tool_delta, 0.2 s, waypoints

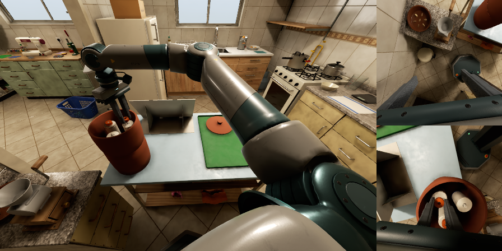R -293 378 450, 0 100 0, -36 0 -93, 27. L -572 188 -62, 0 100 0, 86 0 51, 128. Base. Head -31 43. Camera 688, 0 68 73, 100 0 0

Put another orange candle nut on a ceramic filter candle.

R500500502500500500473 L500499500500500500500 B500500500
